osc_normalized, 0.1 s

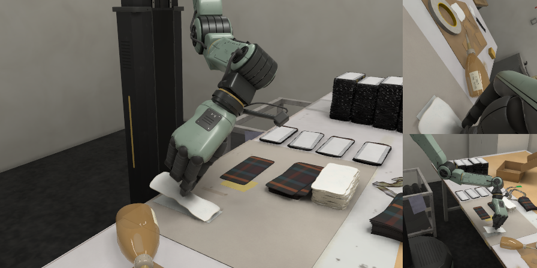R 433 -515 48, -38 -1 -93, 1 -100 1, 0, tips 18 47 149, 22 66 151, 8 53 81, -14 50 71. Camera 825 -1025 380, -54 77 -33, 82 58 0

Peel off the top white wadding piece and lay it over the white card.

[-0.004, -0.003, -0.036, 0.000, 0.000, 0.000, 1.00, 0.000, 0.000, 0.000, 0.000, 0.000, 0.000, 0.000, 0.000, 0.000, 0.000, 0.000, 0.000]
